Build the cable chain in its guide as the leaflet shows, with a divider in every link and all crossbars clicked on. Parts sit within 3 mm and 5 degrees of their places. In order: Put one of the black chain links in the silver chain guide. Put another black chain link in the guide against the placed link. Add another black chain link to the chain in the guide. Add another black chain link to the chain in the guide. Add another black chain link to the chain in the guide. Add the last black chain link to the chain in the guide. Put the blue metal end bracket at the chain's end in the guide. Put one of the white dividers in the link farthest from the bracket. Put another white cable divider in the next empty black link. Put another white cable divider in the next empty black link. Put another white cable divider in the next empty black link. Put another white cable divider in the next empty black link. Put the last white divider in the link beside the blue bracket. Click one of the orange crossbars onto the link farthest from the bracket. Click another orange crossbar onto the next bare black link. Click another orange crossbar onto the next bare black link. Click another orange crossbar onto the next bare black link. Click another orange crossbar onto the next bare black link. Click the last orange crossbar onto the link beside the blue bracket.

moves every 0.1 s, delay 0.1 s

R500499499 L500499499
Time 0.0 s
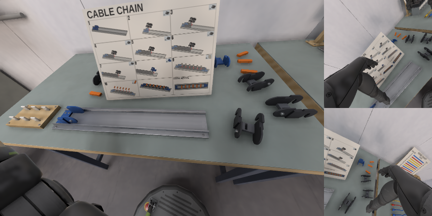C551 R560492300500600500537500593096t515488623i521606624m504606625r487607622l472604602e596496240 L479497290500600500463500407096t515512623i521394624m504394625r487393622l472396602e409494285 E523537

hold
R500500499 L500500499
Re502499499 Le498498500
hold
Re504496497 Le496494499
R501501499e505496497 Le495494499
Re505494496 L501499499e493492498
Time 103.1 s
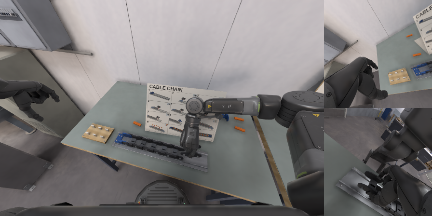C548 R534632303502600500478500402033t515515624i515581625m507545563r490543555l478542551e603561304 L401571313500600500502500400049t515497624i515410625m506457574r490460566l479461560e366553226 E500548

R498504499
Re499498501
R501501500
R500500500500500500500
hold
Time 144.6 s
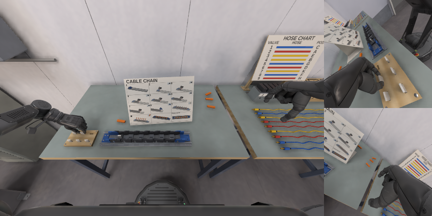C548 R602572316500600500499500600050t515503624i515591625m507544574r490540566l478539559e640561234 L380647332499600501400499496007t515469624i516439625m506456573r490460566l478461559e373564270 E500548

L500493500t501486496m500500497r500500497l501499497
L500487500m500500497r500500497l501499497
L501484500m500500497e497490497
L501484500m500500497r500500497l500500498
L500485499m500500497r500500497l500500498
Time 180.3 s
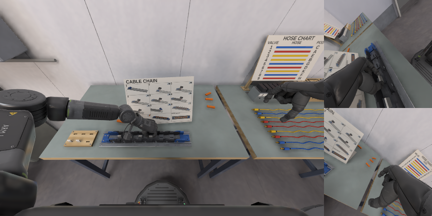C548 R602572316500600500499500600050t515503624i515591625m507544574r490540566l478539559e639561233 L485647327498600501400498496007t515470624i516440625m506455563r490457556l478458551e399560302 E500548

hold
L499500500
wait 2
Lt501493498i501507498
Lt501500500i500501500
Lt500501500i500499500
Lt500502500i500498500
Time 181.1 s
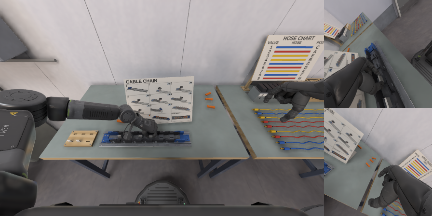C548 R602572316500600500499500600050t515503624i515591625m507544574r490540566l478539559e639561233 L485647327498600501400498496009t515471624i515439626m506455563r490457556l478458551e400560302 E500548

Lt500502500i500498500
Lt500503500i500497500
Lt500507500i500491500m500502503r500502504l501502502
Lt500505500m500503505l500501502
Lm500501507r500502507l501502506
Lm500500506l500500504
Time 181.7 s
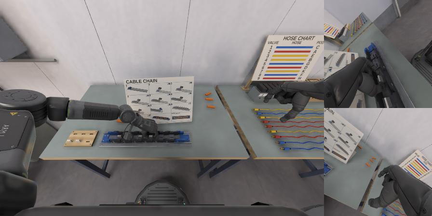C548 R602572316500600500499500600050t515503624i515591625m507544574r490540566l478539559e639561233 L485647327498600501400498496019t515478624i515429626m507458567r490459559l478459553e400560302 E500548

Lm500499506r500500503l500501502
L499498500r500500502l500500502
L499494500r500500502
L499488500
L497479499r500500502l500500502
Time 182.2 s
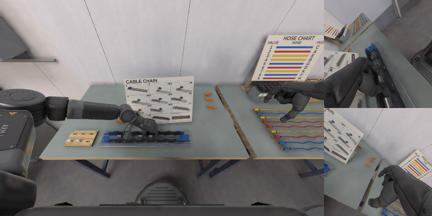C548 R602572316500600500499500600050t515503624i515591625m507544574r490540566l478539559e639561233 L485645327498600501400498496021t515478624i515428626m507457574r490459564l478460558e399559301 E500548

L493469499m500500501
L480467498e480481486
L462470498e468485474
L448479497l501501500e461493465
L441487496499500499500e461499459
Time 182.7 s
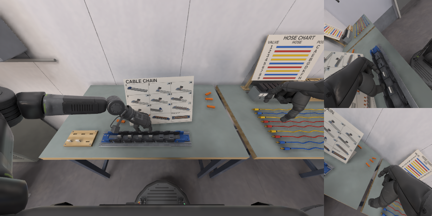C548 R602572316500600500499500600050t515503624i515591625m507544574r490540566l478539559e639561233 L474631326498600501400498496020t515478624i515428626m507457574r490459566l478460559e390552295 E500548

L440495496e466503459
L440497497e471504459
L441500497e476503462
L441501496e480502463
L441501497e483501465
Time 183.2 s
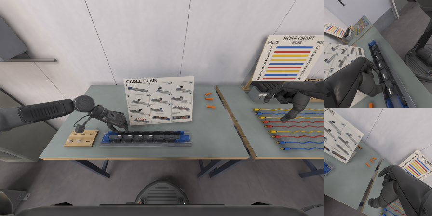C548 R602572316500600500499500600050t515503624i515591625m507544574r490540566l478539559e640561234 L444629324499600501400499496020t515478624i515428626m507457574r490459566l479461559e374553273 E500548

L440500497499500500500
L440500497
L440501497
L441502497500500500500
L440503497
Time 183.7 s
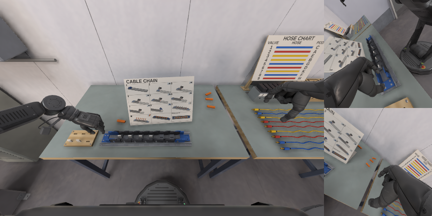C548 R602572316500600500499500600050t515503624i515591625m507544574r490540566l478539559e640561234 L410629322500600501400500496020t515478624i515428626m507457574r490459566l479461559e367554255 E500548

L443504497499500500500
L447506498
L454509498
L463513498e501501505
L473515499e502500508
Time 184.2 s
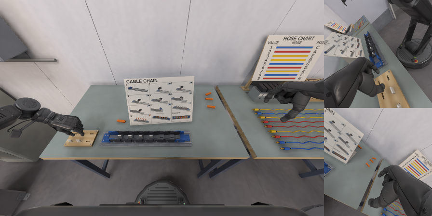C548 R602572316500600500499500600050t515503624i515591625m507544574r490540566l478539559e640561234 L386633320501600500400501496020t515478624i515428626m507457574r490459566l479461559e367555253 E500548

L484514501
L492512500
L497508500
L500504500
L501502500
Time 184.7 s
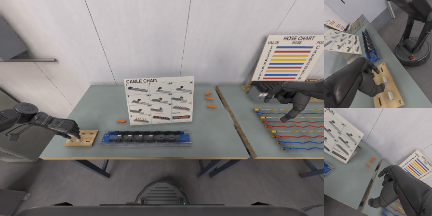C548 R602572316500600500499500600050t515503624i515591625m507544574r490540566l478539559e640561234 L379639320500600500400500496020t515478624i515428626m507457574r490459566l479461559e368556256 E500548

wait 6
L501499501
hold
hold
hold
L501504501500499499500
L501509500
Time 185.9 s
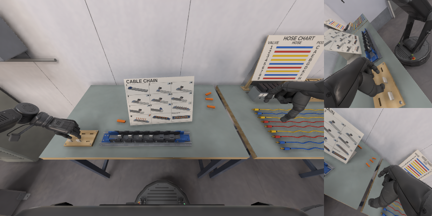C548 R602572316500600500499500600050t515503624i515591625m507544574r490540566l478539559e640561234 L380640320500600500400500496020t515478624i515428626m507457574r490459566l479461559e368557257 E500548

L500512500
L500512500
L500511500
L500508500
L501505500
